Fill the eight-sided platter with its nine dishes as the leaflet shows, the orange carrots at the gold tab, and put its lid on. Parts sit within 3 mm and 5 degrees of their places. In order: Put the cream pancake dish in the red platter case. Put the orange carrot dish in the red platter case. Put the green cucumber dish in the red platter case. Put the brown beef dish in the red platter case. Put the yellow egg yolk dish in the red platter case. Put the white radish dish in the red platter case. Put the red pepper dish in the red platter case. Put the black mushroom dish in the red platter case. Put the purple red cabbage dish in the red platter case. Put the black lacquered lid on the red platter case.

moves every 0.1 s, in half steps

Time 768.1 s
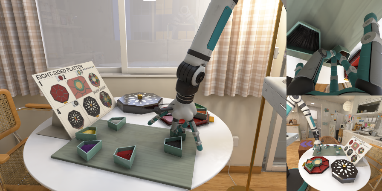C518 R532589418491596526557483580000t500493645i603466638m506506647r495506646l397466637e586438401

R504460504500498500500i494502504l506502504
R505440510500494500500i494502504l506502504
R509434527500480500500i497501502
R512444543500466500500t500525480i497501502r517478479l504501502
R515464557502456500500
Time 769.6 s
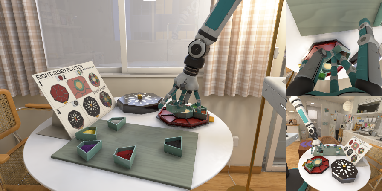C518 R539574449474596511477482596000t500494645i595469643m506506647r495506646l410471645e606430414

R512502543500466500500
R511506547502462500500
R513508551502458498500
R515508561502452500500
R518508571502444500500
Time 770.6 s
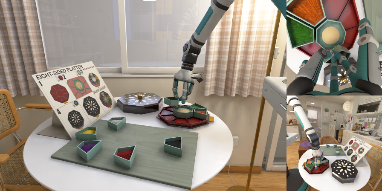C518 R546578485476596485407481533000t500494645i595469643m506506647r495506646l410471645e602443443

R516504565502446500500
R510502539502466500500
R505500516500484500500
R502498504t501524481m483481481r519477476
hold
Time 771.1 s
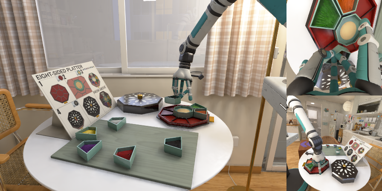C518 R549579497482596477402481498000t500493645i595469643m506506647r495506646l410471645e601448450

hold
hold
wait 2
R500498496
hold
Rt501524481r519476475
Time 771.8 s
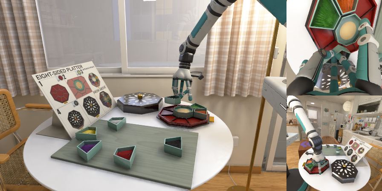C518 R549579497482596478402481498000t500494645i595469643m506506647r495506646l410471645e601448450

Rt501524481m483481482
Rt501524481
R500500498t501524481
R500510498504500502500t501524481
R500520498506500504500t502524481m483482482
R502524498t502524481
R502522500502500502500t502524481
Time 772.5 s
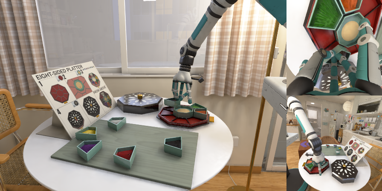C518 R549583497481596480402480498000t500494645i595469643m506506647r495506646l410471645e600449451

R500520500t502524481r519476474
R500516498t502524481
R502512498502500500500t502524481
R502508500t502524481
R502506500t502524481
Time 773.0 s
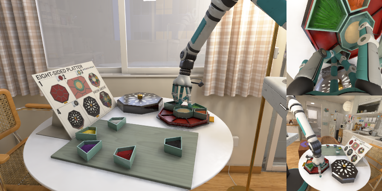C518 R549588497480596481402479497000t500494645i595469643m506506647r495506646l410471645e599451452

R500506498t502524481r520475474
R500504498t502524482
R500502498t502524482
Rt502524482m483482483
Rt502524482
Rt502524482
Rt502524482
Rt501517488m487487489r515481483
Rt500505497m496496497r505494496
R502498498t500499500m500500499r500501500
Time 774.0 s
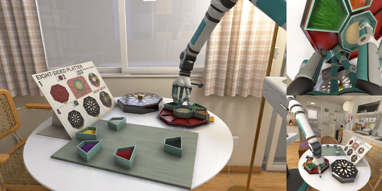C518 R549589497480596481402479497000t500493645i595469643m506506648r495506646l410471645e598452453

R502498498m500500499
Rt500500499m500500499r500500499
Rt500500499m500500499r500500499
Rt500497499m501502499r499502499
Rt500493500i507498496m503505499r497504499l491497495
Rt500492501i510497493m502505499r497504500l487496492
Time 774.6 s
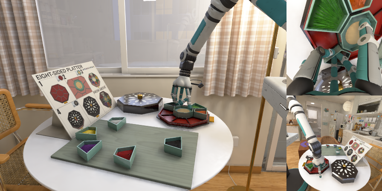C518 R549589497480596481402479497009t500488645i596469642m509510647r493510645l408470644e598452453

Rt500496502m501503500l484495490
R502496500i508497494r499502501l487496491
R502488500i509497492l490497492
R500478498i508497493
R496462494500502500500l497499497
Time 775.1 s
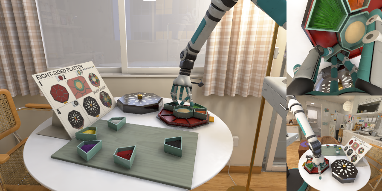C518 R549587497480596481402479497016t500484647i610464632m510513647r491513646l390464632e599451452

R489454489500506500500
R471464476500516500500l498499497
R452480461500526500500l497499497
R431490444502536500500
R418496433502542500500
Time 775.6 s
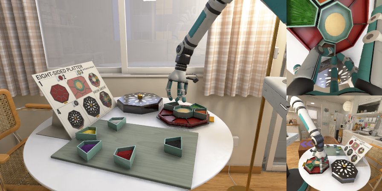C518 R538580489477596486403480516016t500484647i613463629m510513647r491513646l390464632e597446444

R410496429502546500500
R410498427500546500500l497499497
R410498429500546500500
R412498431500546498500
R414496433500544498500
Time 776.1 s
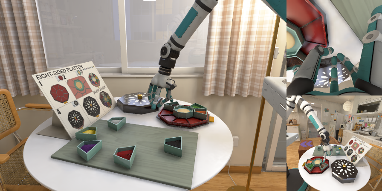C518 R514580470475597497418481554016t500484647i613463629m510513647r491513646l388464630e587445432

R418498433500544500500
R417496435502544500500
R419498435500542500500
R417498435500542500500
R415500435500544500500
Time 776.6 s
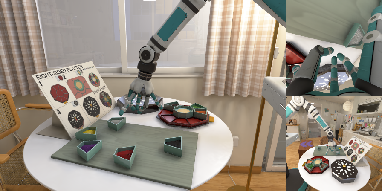C518 R491580453478597508445481581016t500484647i613463629m510513647r491513646l388464630e576450421

R412500433500546500500
R412500431498548500500
R412500433498546498500
R415500435500544498500
R421500440500542500500
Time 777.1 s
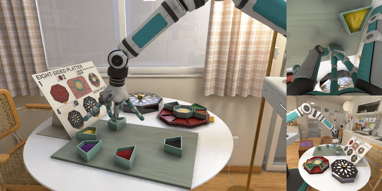C518 R469580436485598515479482596016t500484647i613463629m510513647r491513646l388464630e561464411

R427500444500538500500
R435500450498534500500
R440502455498530500500
R448500461500526502500
R456502467500524502500
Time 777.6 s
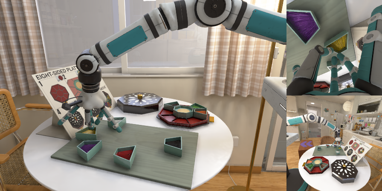C518 R450581421492598519513482597016t500484647i613463629m510513647r491513646l388464630e551484404

R467500476500518500500
R481500485498510500500
R490498491500504502500
R498498498500502502500
hold
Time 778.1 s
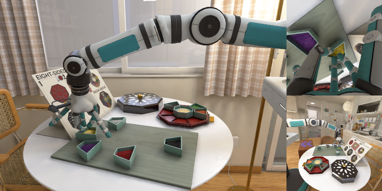C518 R444581417493598520523482596016t500484647i613463629m510513647r491513646l388464630e547495402

hold
R504496500
hold
hold
hold
hold
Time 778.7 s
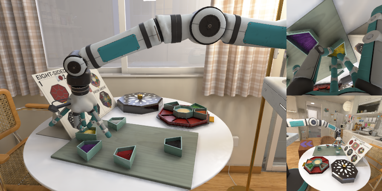C518 R444581417493598519523483596016t500484647i613463629m510513647r491513646l388464630e548494402

R504498504
hold
hold
hold
R502502504
R502512506
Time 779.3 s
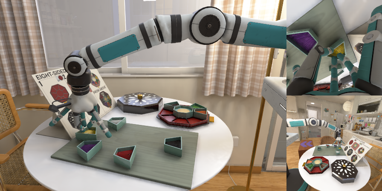C518 R444582417493598519523483596016t500484647i613463629m510513647r491513646l388464630e547494402

R502526506500498498500
R502534504t500502500m498498500r500499500l499500499
R502530504t500505500m496496500r502496500
R502516502t500505500m496496500
R502506500t500505500m496495499r503496500
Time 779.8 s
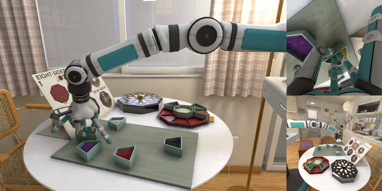C518 R444589418494598519522482596009t500488647i613463629m507510647r492510647l389464631e546501403

Rt500505500m496495499r503496500
Rt500505500m496494502r504496500
Rt500500499m497496501r505495501
R504498502t500507496m495494494r505495496
Rt500518487i497501503m489486485r511487488l501500500
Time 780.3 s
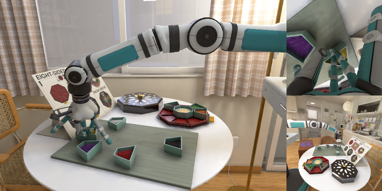C518 R444589418494598519522482596003t500491647i613463629m506507651r493507649l389464631e546501403

Rt500528479i494502505m483479478r516481480l504501503
Rt500528477i493503506m482477477r516479479l506502505
R504494500t500527479i494502505l504501504
R504488500i494502505l503501502
R504478500i494502505
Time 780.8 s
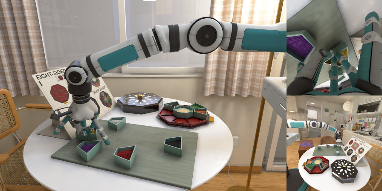C518 R444589418494598519522482596000t500494645i605466636m506506647r495507646l399467639e546500403

R504456502500498502500i494502504l504501502
R508438506500496500500i497501502l505502503
R517434513500488500500i498500501l506502503
R529444520500480500500i497501502l506502503
R542462528500472500500
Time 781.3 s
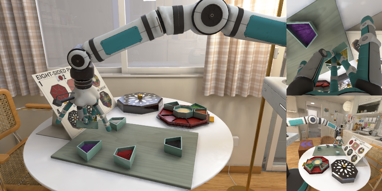C518 R447576420492598519514482598000t500494645i598468641m506506647r495507646l406469643e550485404

R554484537500464500500l505502502
R564494546500458500500
R569496548500452498500
R575496552500448498500
R579498556500444500500
